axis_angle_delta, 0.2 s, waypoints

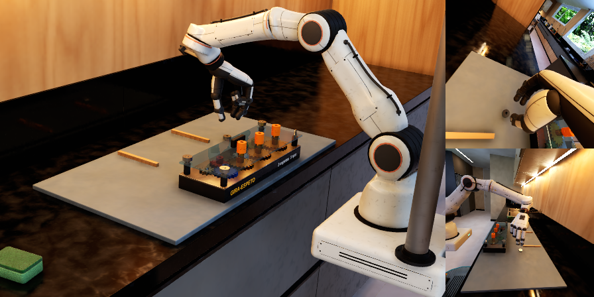R 675 -196 104, -2 0 -100, -35 -94 1, 33, tips 21 39 177, 34 94 178, 9 94 177, -14 57 93, -30 56 85. Base. Camera -362 1471 736, 50 -79 -36, -83 -55 5

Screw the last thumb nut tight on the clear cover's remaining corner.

position: 0.4 0.0 -1.4; rotation: -0.17 -0.87 0.46 1.6; gripper: 3.3; thumb: 0.1 0.0 0.0; index: 0.0 0.0 0.0; middle: 0.0 0.0 0.0; ring: 0.0 0.0 0.0; little: 0.0 0.0 0.0
base: 0.0 0.0 0.0
